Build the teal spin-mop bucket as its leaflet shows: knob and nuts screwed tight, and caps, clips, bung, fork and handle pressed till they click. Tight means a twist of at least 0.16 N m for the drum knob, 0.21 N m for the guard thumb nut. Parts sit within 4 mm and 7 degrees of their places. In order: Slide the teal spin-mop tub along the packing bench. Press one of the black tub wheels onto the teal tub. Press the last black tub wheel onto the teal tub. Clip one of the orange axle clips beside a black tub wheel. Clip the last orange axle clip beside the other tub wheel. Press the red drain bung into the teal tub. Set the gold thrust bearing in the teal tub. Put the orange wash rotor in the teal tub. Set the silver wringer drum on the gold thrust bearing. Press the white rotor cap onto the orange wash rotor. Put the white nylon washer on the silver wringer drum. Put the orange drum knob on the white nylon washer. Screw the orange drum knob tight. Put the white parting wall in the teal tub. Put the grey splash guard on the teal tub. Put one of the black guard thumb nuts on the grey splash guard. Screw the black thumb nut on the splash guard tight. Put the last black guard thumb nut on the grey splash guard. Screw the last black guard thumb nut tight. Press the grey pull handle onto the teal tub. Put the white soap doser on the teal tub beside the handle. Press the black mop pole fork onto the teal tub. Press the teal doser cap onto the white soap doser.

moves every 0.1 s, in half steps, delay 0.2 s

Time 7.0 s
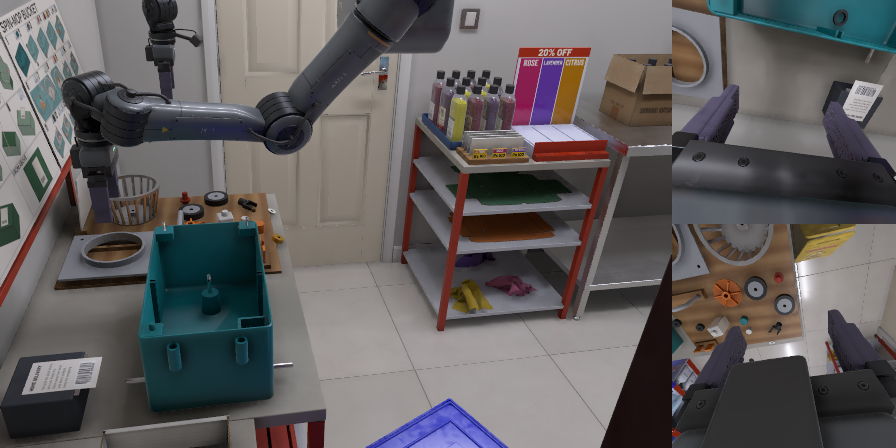C529 R393620638500600500480500598094e439523688 L400634495500600500520500402094e480597518

hold
L500502497496504501500
L500506492488510505500
L499510484483516508500
L498512480478520509500
L498512480474522510500
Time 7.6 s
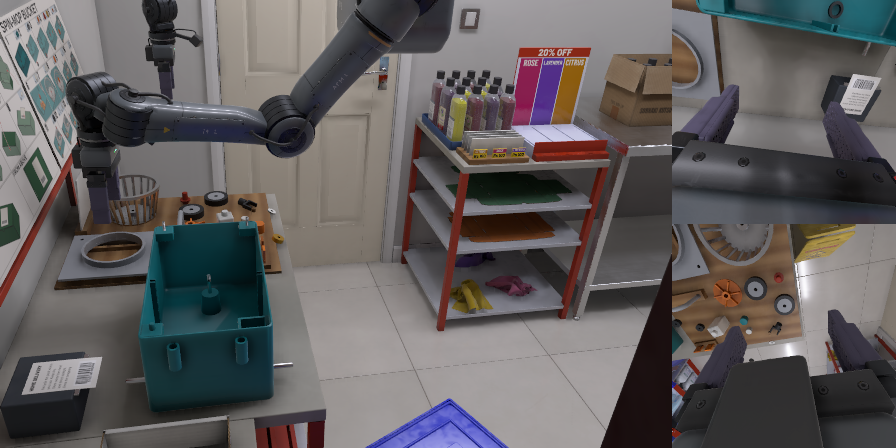C529 R393620638500600500480500598094e439523688 L400635494497600494515494401094e482598517

L498512480474522510500
L498512480474522510500
L497510479474524510500
L495512480474524510500
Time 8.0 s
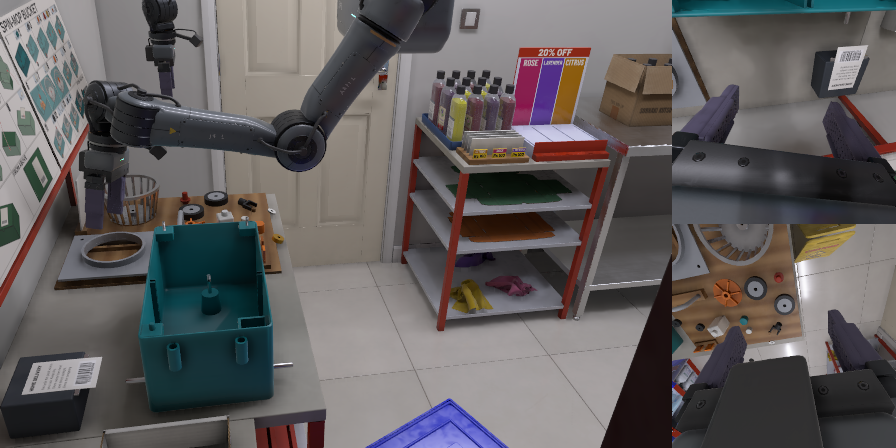C529 R393621638500600500480500598094e439523688 L400638489487596476499476403094e488601508

L495510480475522511500
L497510481475524511500
L497510481474524510500
L495510483474522510500
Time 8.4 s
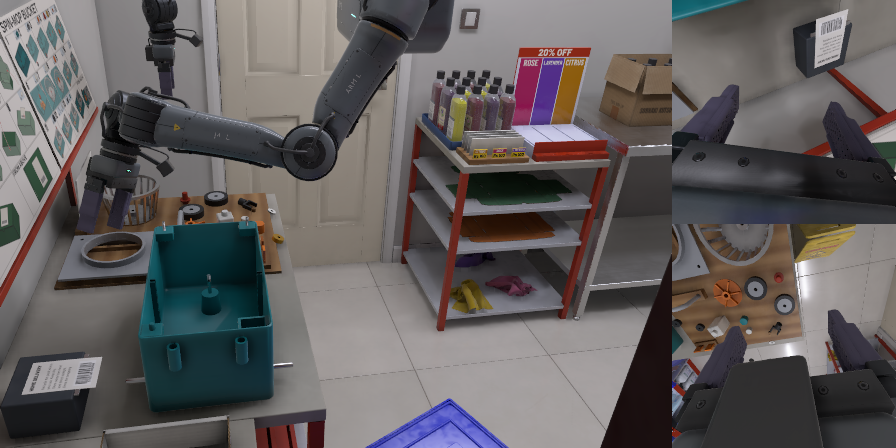C529 R393620638500600500480500598094e439523688 L399640485474588460485456412094e494600492

L497510484475524509500
L499512484475524509500
L502512485475526509500
L521514487483528505500
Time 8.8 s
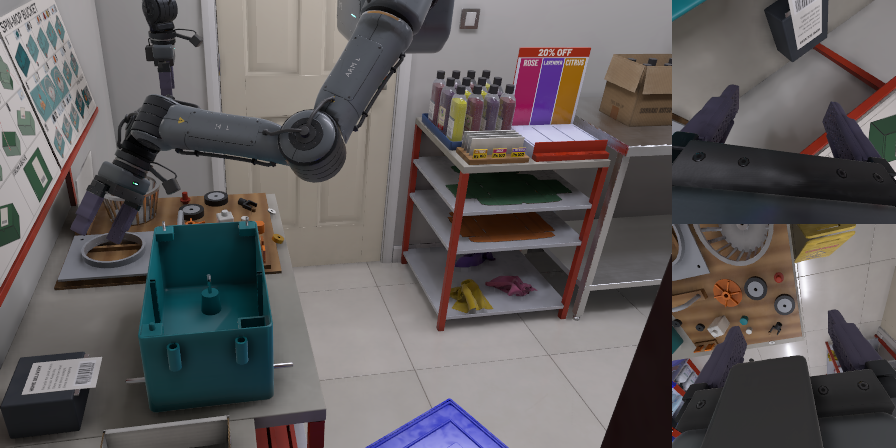C529 R393620638500600500480500598094e439523688 L398642481459576449475437426094e497590472

L547516493493530495460
L568518501504530486460
L578516506512528481460e559482461
L579516507518526478460e557480465
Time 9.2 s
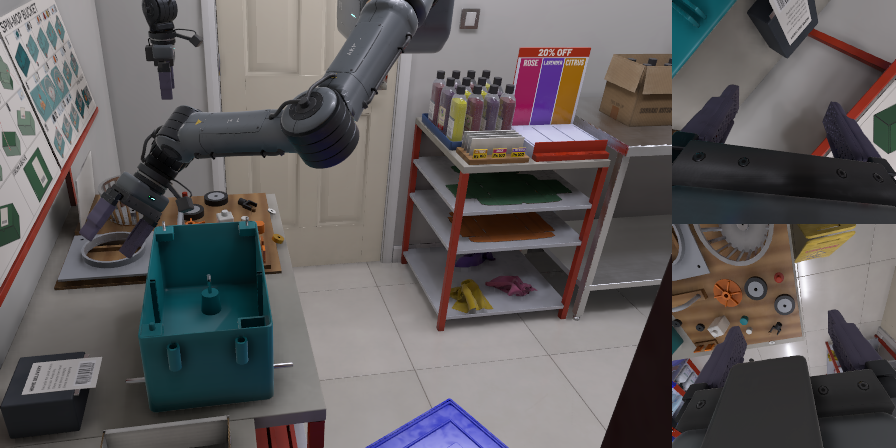C529 R393621638500600500480500598094e439523688 L405645478448571452460431440094e500577458

L580514506517524477460e551478467
L583514506516524475467
L585514508516524475500
L583512506513524475500
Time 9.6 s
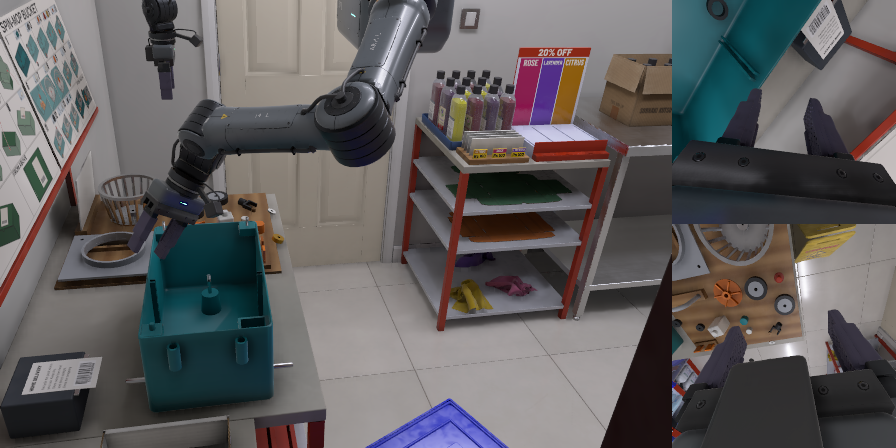C529 R393621638500600500480500598094e439523688 L423648480453584471438446443041e512573450

L583512506511524474500
L583512506511524474500
L585512505509524474500
L585510502506524473500
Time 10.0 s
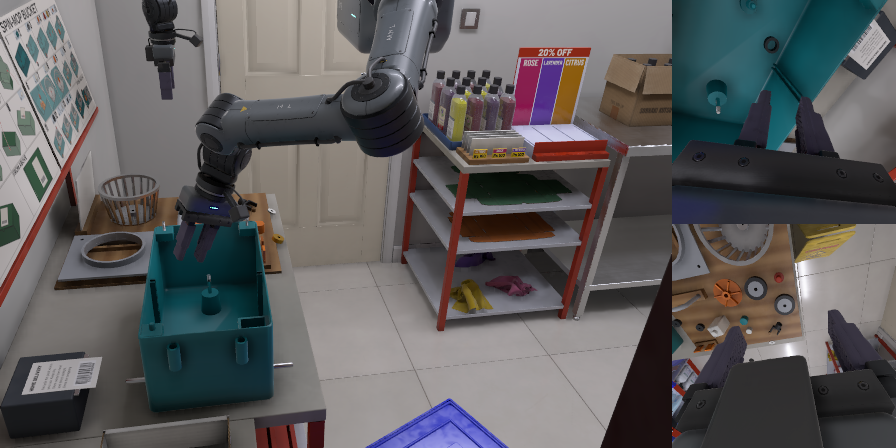C529 R393620638500600500480500598094e439523688 L442651481467593487420465452030e521566444

L583510503506524473500
L582510502506524473500
L579510502506522473500
L566508502504518478500
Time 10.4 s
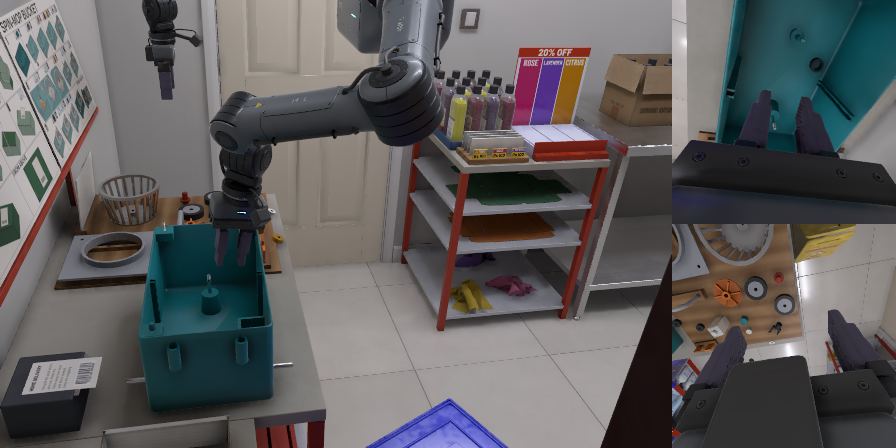C529 R393620638500600500480500598094e439523688 L461653481484599496407484467030e527561441

L549506501502514485500
L530504500502510490500
L511502501
hold
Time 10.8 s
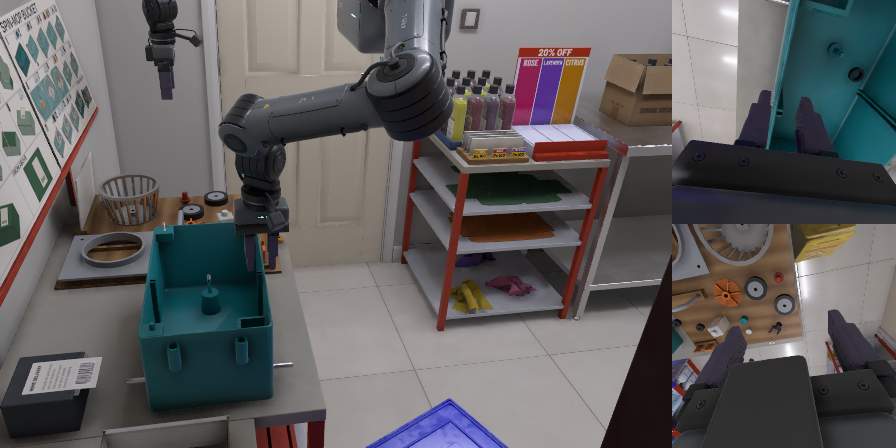C529 R393621638500600500480500598094e439523688 L474655481499600500402499479030e529559440

hold
L499516501
L499534501
L500542503499498499500
L501542501
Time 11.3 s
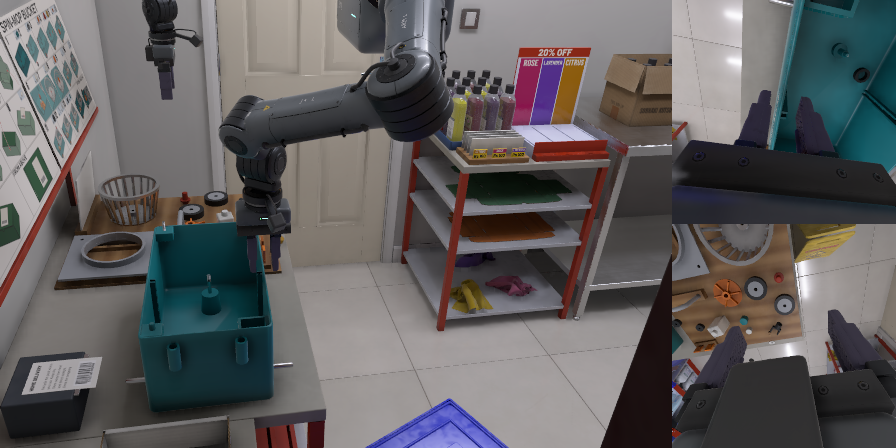C529 R393621638500600500480500598094e439523688 L475656481500600500402500480030e529560440

L500538503
L501530501499500501470
L500514500
L499504499
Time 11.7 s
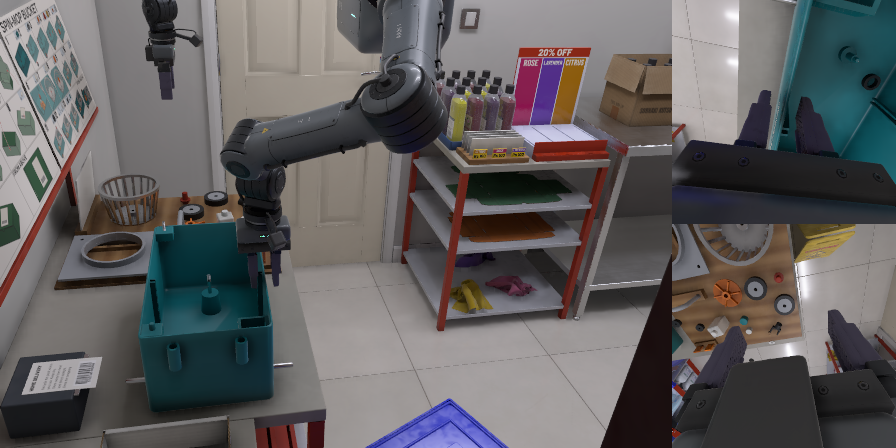C529 R393620638500600500480500598094e439523688 L475666482501600500402501480030e528564442

hold
hold
hold
hold
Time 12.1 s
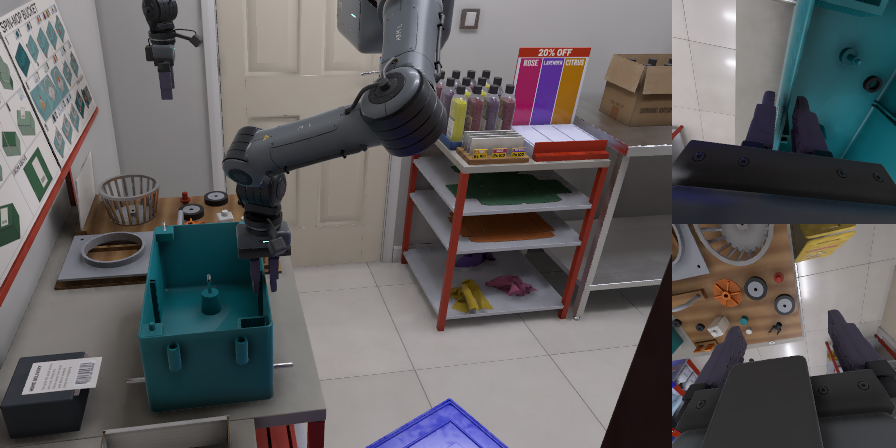C529 R393620638500600500480500598094e439523688 L475668482500600499402500480015e528565443

hold
hold
L514498504
L525498507
L538502509
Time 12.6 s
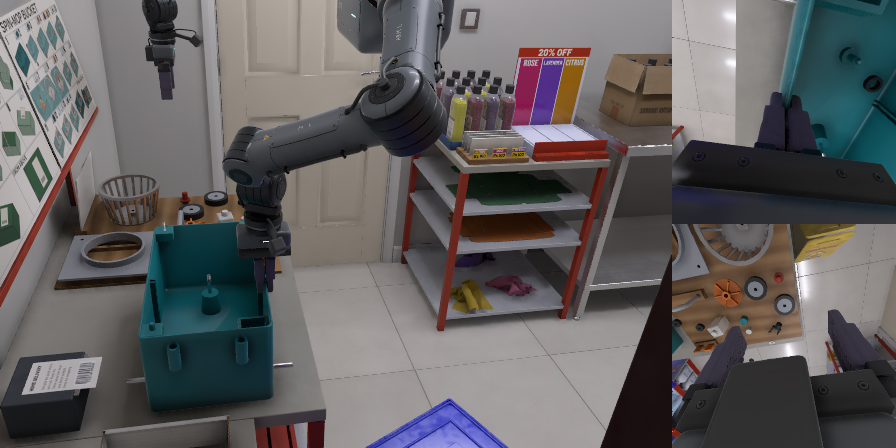C529 R393620638500600500480500598094e439523688 L475668482500600499402500480008e528565443

L541502509
L543502510
L539502508
L538502506501502499500
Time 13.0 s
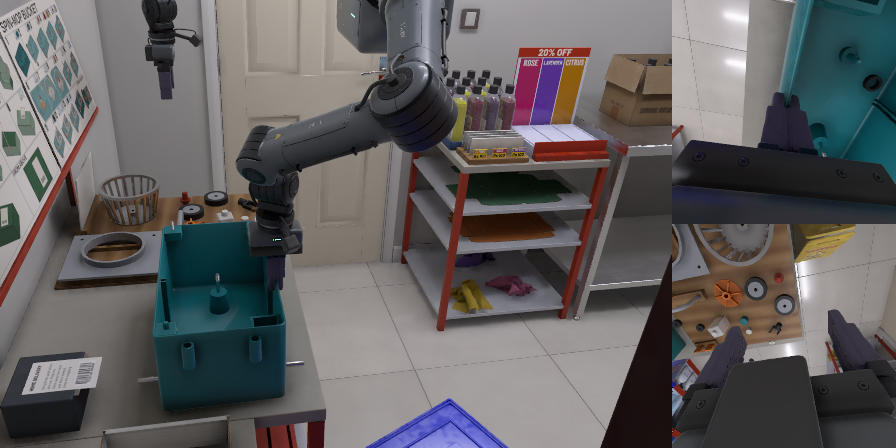C529 R393620638500600500480500598094e439523688 L481667483499600499402499479004e531563442

L536502508501502499522
L527502506
hold
hold
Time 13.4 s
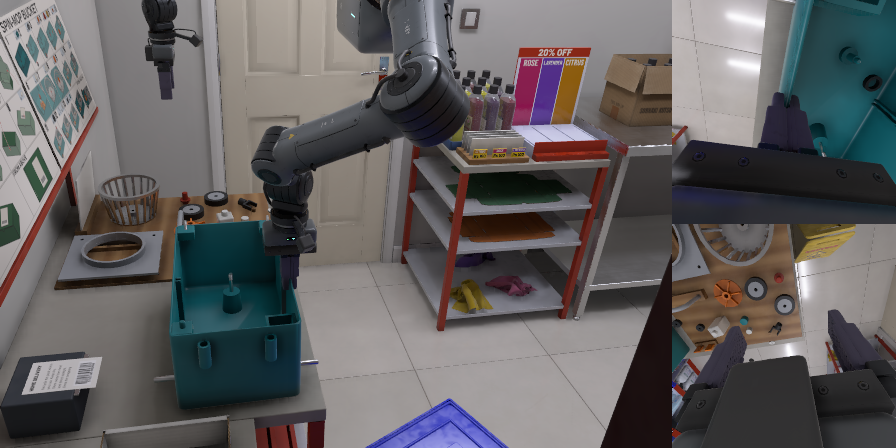C529 R393620638500600500480500598094e439523688 L487667484500600499402500479004e535561441

hold
hold
hold
hold
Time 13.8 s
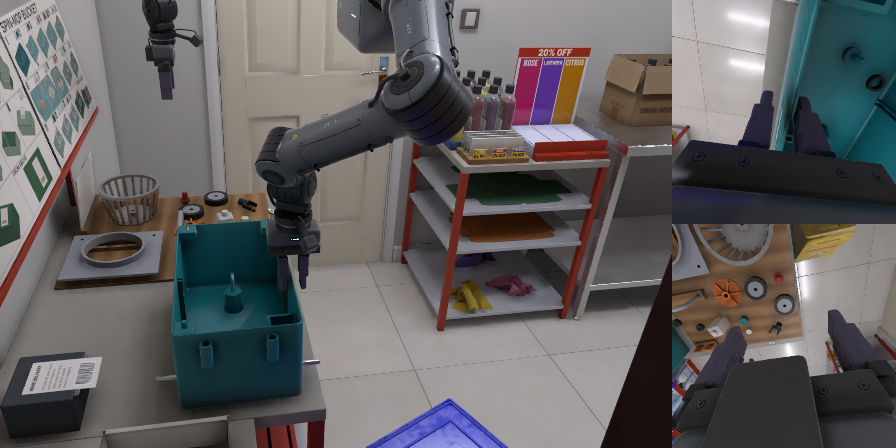C529 R393621638500600500480500598094e439523688 L488667485500600500402500480026e535560441

L500486500
L500470500
L499460499
L500458500
L500460500
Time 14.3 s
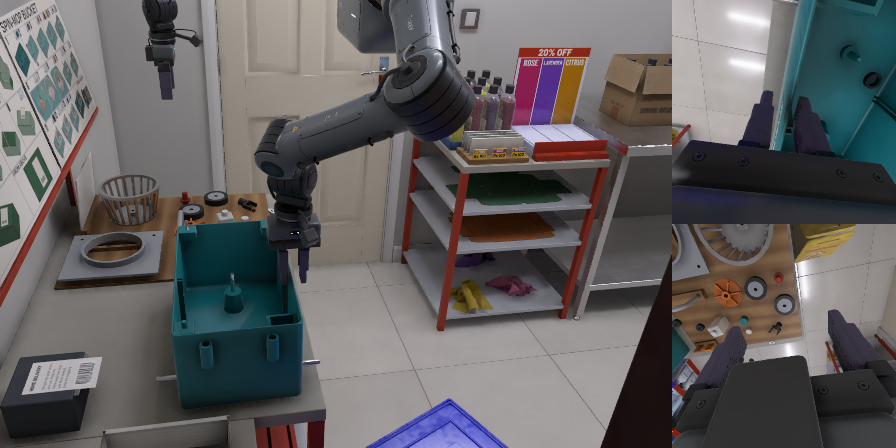C529 R393620638500600500480500598094e439523688 L488663485500600500402500480026e536558440

L500466500
L500480500
hold
hold
